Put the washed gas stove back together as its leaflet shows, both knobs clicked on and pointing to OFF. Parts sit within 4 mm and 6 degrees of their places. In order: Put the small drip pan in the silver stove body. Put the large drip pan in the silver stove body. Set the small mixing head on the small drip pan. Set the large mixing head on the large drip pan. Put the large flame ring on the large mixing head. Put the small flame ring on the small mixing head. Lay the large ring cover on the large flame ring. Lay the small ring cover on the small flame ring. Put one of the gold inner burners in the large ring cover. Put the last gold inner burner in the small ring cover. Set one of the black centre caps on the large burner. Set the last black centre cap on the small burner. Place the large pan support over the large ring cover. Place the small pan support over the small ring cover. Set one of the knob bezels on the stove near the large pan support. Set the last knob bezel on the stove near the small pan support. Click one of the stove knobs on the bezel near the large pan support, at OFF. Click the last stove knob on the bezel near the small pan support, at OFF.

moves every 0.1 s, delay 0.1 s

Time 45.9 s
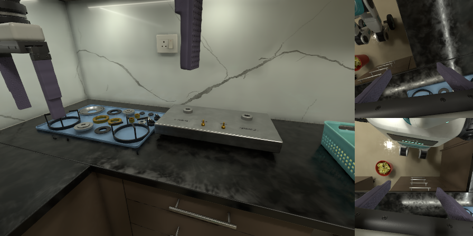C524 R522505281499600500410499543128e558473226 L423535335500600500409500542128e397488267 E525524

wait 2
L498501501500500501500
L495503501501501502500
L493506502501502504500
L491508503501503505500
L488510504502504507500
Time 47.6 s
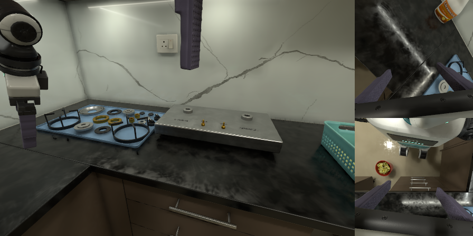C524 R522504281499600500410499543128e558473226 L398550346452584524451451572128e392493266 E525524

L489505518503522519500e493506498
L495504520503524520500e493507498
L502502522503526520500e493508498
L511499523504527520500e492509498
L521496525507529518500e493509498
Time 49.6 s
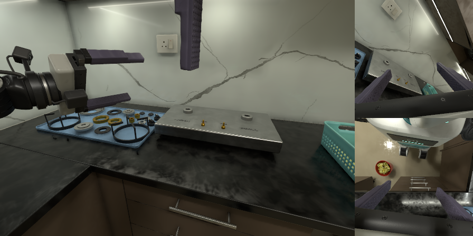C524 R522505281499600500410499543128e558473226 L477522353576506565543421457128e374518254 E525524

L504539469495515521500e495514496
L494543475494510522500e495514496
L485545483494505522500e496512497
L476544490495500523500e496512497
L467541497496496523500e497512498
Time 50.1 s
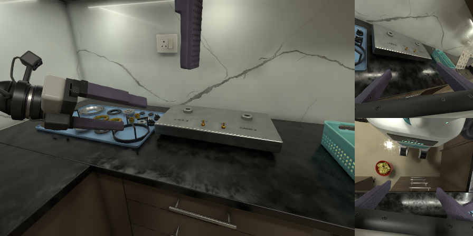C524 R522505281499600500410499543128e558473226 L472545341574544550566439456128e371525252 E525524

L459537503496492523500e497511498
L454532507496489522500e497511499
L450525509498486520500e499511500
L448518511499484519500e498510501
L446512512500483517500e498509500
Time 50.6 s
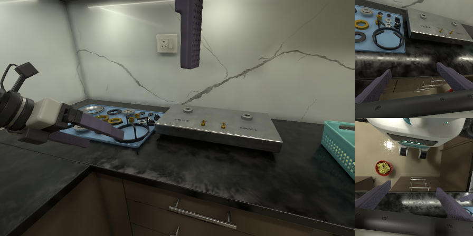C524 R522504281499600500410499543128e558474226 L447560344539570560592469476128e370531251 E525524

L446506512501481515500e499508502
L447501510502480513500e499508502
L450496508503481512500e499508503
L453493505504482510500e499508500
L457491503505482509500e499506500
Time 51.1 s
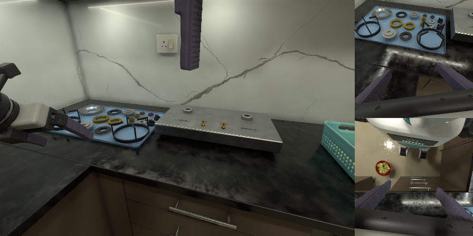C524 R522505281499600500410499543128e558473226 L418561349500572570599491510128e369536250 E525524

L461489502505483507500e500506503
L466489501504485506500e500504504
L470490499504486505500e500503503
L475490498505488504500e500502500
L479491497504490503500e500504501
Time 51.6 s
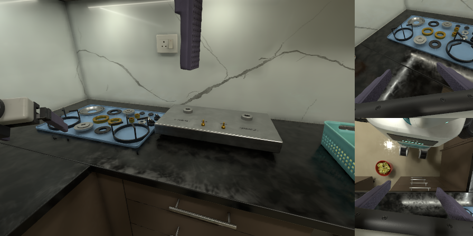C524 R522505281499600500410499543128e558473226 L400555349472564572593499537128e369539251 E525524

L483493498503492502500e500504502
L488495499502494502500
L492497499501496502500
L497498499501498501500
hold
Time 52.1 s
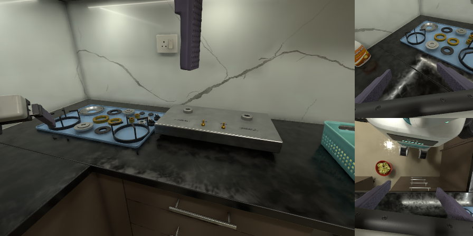C524 R522505281499600500410499543128e558473226 L394552348463560571589500546128e369539251 E525524

hold
hold
B506500508
B517500522
L499501501 B530501538
L499501501 B541502552
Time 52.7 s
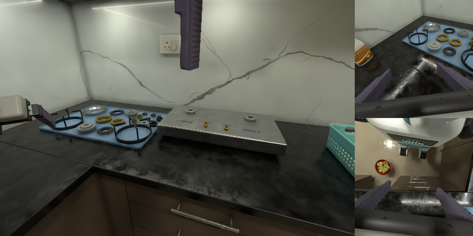C524 R522505281499600501410499543128e559474229 L394552348463560571589500546128e369540251 E525524

B549503562
R499500501 B552503566
L499501500 B552503567
B549503563
B543502554
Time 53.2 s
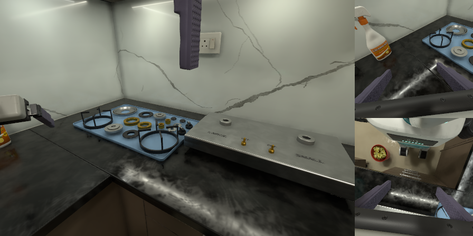C524 R522505281499600500410499543128e558474230 L393552348463560571589500546128e369539250 E525524

L501500500 B533501542
R500500499 B520501527
L500499499 B508501511
R500499498 L500499500 B500500495
L501499500 B498500481
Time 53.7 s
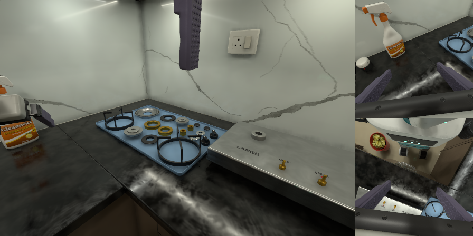C524 R522505281500600500410500543128e558474225 L394552348463560571589500546128e369539251 E525524

B499500468
L501500501 B500500457
B500500447
R501500499 L501500501 B499500439
B499500432
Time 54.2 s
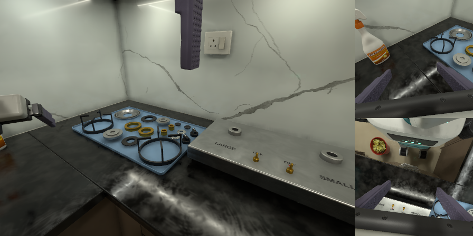C524 R522505281499600500410499543128e558473224 L394552348463560571589500546128e370539255 E525524

L501500500 B499500428
B499500426
L500500500500501500500 B499500426
B499500428
B499500433
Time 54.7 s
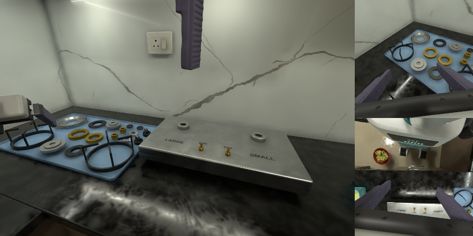C524 R522505281499600500410499543128e559473224 L394552349464560571589500545128e370539255 E525524

B499500440
B499500448
B499500459
L499500499 B499500471
B500500483
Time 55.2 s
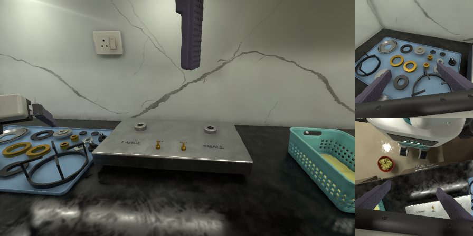C524 R522505281499600500410499543128e558473225 L394552349464560571589500545128e369539252 E525524

R499500501 L499500499
hold
hold
hold
L500500500500499500500
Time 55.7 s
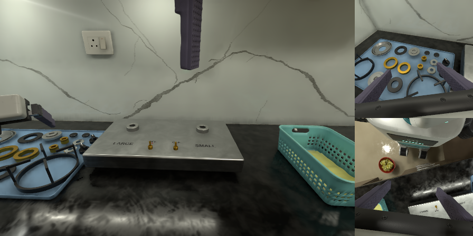C524 R522505281499600500410499543128e558474226 L394552348464560571589500545128e369539251 E525524

hold
L500500500500500500500
hold
hold
E501500
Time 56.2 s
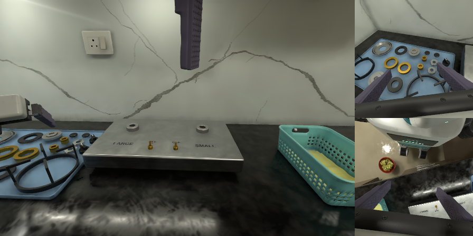C524 R522505281499600500410499543128e558474226 L394552348463560571589500546128e369539251 E525524

E514502
E542507
E573512
E593516
E593516
E570512
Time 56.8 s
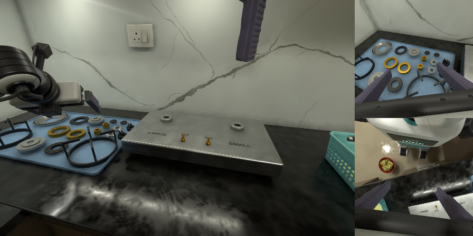C527 R538503273500600500427499568128e555472209 L437551376487560579599500517128e383538291 E543527

hold
hold
hold
hold
hold
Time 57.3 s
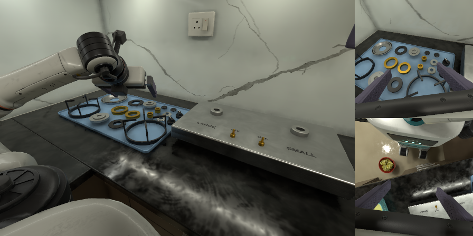C529 R546503266500600501441499581128e551471200 L466550386502560580600500498128e398537312 E554529

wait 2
L495491507500498500460
L489483516500496500460
L481490528500494500460
L475501536500493500460
L472507540500492500468
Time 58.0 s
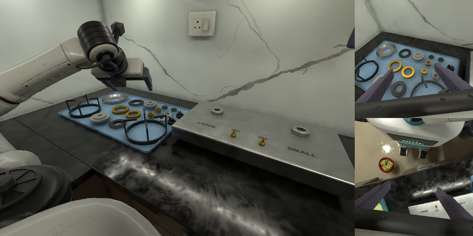C529 R546503266500600501441499581128e551471200 L460546395496561579600500505094e399536315 E554529

L472510541501491500500
L472512541501491500500e504500506
L472512541501492500500e506503509
L472512541501492500500
L472512540501491500500
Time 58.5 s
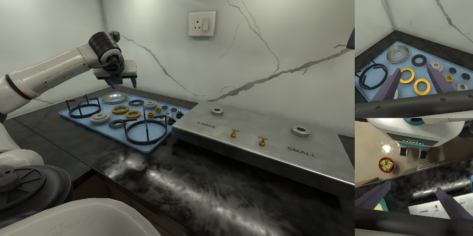C529 R546503266500600501441499581128e552471200 L444553417484561578598500520073e402537319 E554529

L472512540501491500500
L472512541501492501500
L472512541501492501500
L472512540501492500500
L472511540501492500500
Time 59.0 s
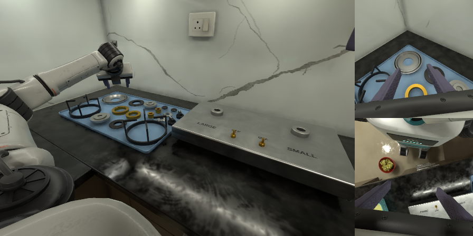C529 R546503266500600501441499581128e552471200 L429559439472561574593500536073e411538329 E554529

L473512540501492500500
L474515540501492501500
L476518536501492501500
L483521526502494501500
L490522515502496501500
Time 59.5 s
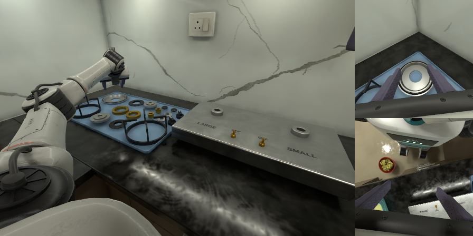C529 R546503266500600501441499581128e552471200 L415569459461561569587500549073e430543341 E554529

L495514507
hold
hold
L500499500500500500500
hold
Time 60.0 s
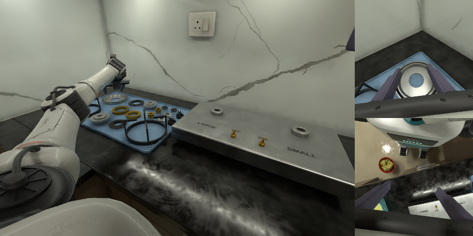C529 R546503266500600501441499581128e552471200 L413573462459560569586500551073e432544342 E554529

hold
L502506499
L502513499
L501515500
L500515500
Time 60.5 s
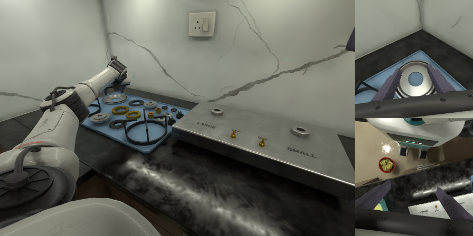C529 R546503266500600501441499581128e552471200 L414577462459560569586500551073e431545342 E554529

L500513499
L500511500
L500510500
L500509500
L500504500
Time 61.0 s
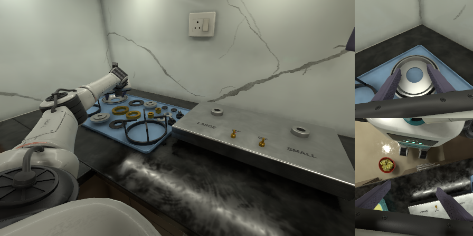C529 R546503266500600501441499581128e552471200 L414584462459560569586500551073e430546341 E554529

hold
hold
hold
L500500500500500500520
L500499500
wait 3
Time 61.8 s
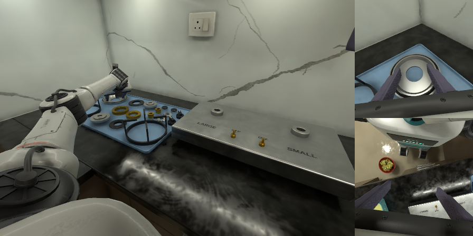C529 R546503266500600501441499581128e552471200 L414584462459560569586500551073e430546341 E554529

hold
hold
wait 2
L502485499
L506472496
L519471488
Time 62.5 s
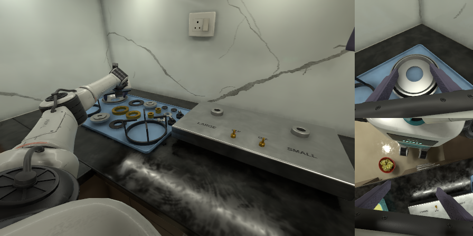C529 R546503266500600500441499581128e552471200 L415579462459560569586500551090e430545341 E554529

L534477480
L543485476500501500500
L545491474500502500500
L545494473499502500500
L546495473499502500500
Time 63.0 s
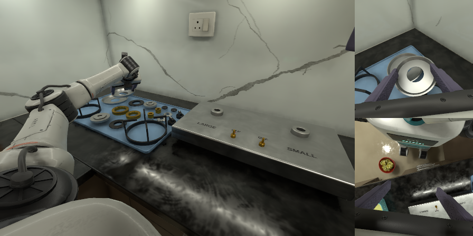C529 R546503266500600500441499581128e552471200 L435570450460560570587500549090e425543339 E554529

L546494473500503500500
L546494473500503500500
L546494473499503500500
L548495474499504500500
L547495474499505499500
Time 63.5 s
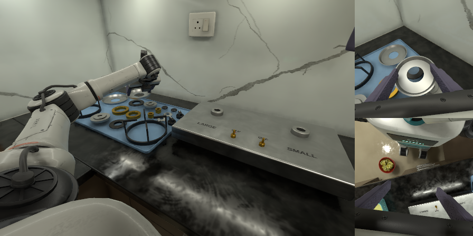C529 R546503266500600500441499581128e552471200 L460566435464560572590500545090e428544341 E554529

L547494473500505499500
L547494473500506500500e517502508
L547494473499506500500e520500509
L547494473499506500500
L547494473500507500500
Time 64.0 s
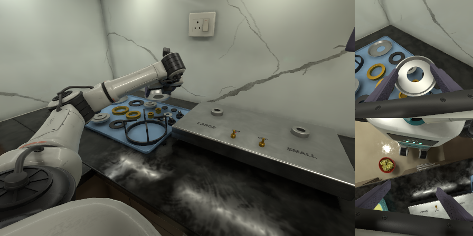C529 R546503266500600500441499581128e551472200 L485562420473560575594500535090e439545345 E554529

L547494474500508500500
L546493474500508500500
L546493473500508500500e526494506
Re501499499 L547493473500509500500e525485505
Re501501500 L547493473500509500500e525482503
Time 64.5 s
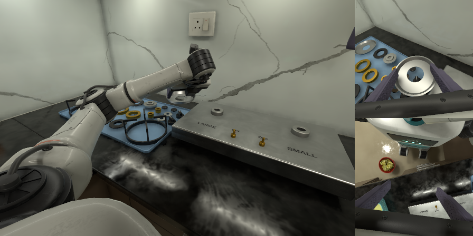C529 R546503266500600500441499581128e552471200 L511559405484560579598500520090e453544348 E554529

L547494473499510500500e524481502
Re499501501 L547494473499511500500e524478500
L547493473500511500500e525476498
L547493473500511500500e525484498
L547493473500512499500e528490497
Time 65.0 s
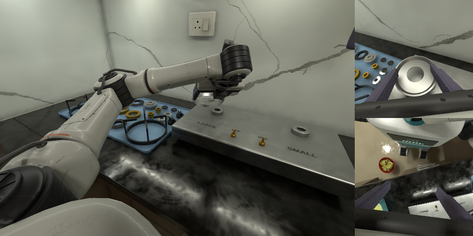C529 R546502266500600500441499581128e551471200 L537554390499560580600501501090e467532348 E554529

L548494472500513499500
L548493472500513500500
L548492472500514500500
L548493472500514500500
L548494473500514499500
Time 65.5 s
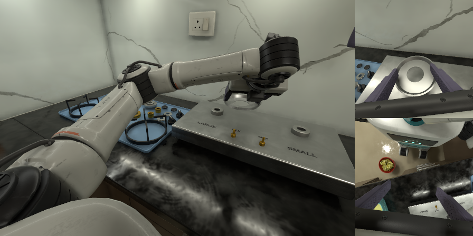C529 R546502266500600501441499581128e551472200 L564551375519560578597501476090e484529345 E554529

L549493472500515499500
L548494471500516500500
L548497472500517500500
L546506474500516499500e518501492
L540516476500515499500e513506495
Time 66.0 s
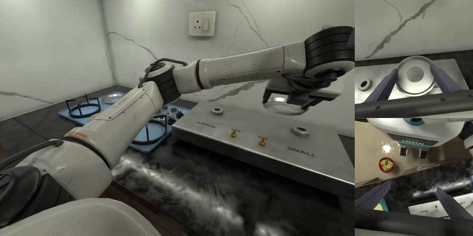C529 R546502266500600501441499581128e551472200 L590549360540560569586500449090e497528340 E554529

L526525484500512500500
L512529493500507500500
L504519498500503499500
hold
hold
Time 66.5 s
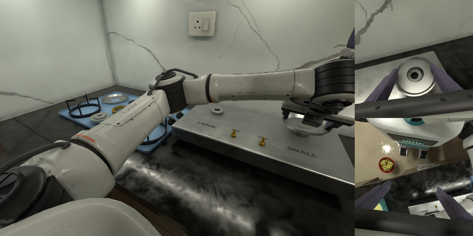C529 R546503266500600500441499581128e551471200 L600560353550560562578500437090e498533340 E554529

hold
L500501500
L500501500
L500501500
hold
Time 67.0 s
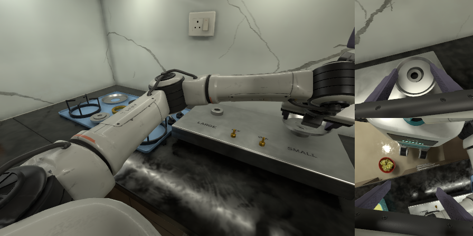C529 R546503266500600501441499581128e551471200 L600560353550560562578500437090e498533340 E554529

hold
hold
L500506502
L499512504
L499513503
L500509500
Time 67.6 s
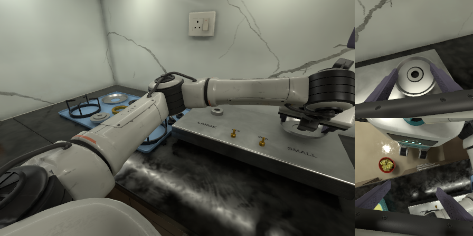C529 R546503266500600501441499581128e551471200 L600564355550560562578500437090e497535341 E554529

L500509499
L500509500
L500508500
L500507500
hold
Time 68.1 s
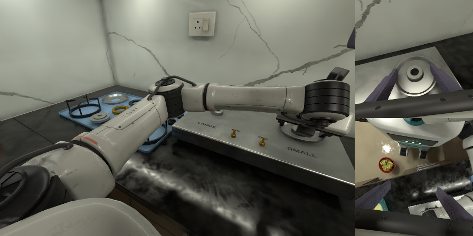C529 R546503266500600501441499581128e552472200 L600567355551559563578500437091e498537341 E554529

L500507500
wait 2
L500507500498500500490
L500507500498500500490
L500507500498500500490
hold
L500505501498500500484
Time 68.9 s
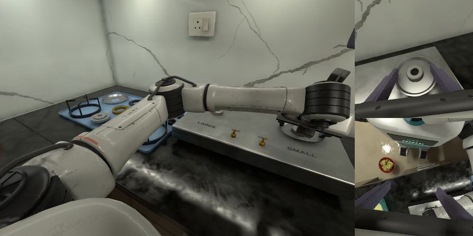C529 R546503266500600501441499581128e552472200 L600568354550559563578501437081e497537341 E554529

hold
L500502500
hold
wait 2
L498486501500497500500
L495472503500494500528
